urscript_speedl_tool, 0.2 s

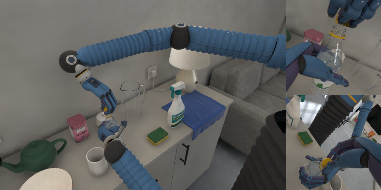R -162 506 628, 8 100 4, 88 -5 -48, 27, tips 15 22 145, 24 65 142, 6 63 142, -10 58 137. L -130 636 658, 29 42 86, 95 -1 -32, 42, tips 14 -6 147, 23 -60 140, 6 -66 142, -10 -78 137. Camera 1562, 0 57 82, 100 1 0

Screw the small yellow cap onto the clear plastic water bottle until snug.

speedl(in_tool([-0.014, 0.002, 0.003, 0.02, 0.05, -0.04]), a=5) # right
rq_move(229) # right
set_thumb([0.000, 0.000, 0.000]) # right
set_index([0.000, 0.000, 0.000]) # right
set_middle([0.000, 0.000, 0.000]) # right
set_ring([0.000, 0.000, 0.000]) # right
speedl(in_tool([0.000, 0.000, 0.000, 0.00, 0.00, 0.00]), a=5) # left
rq_move(195) # left
set_thumb([0.000, 0.000, 0.000]) # left
set_index([-0.002, -0.003, 0.005]) # left
set_middle([-0.002, -0.006, 0.000]) # left
set_ring([0.000, 0.000, 0.000]) # left
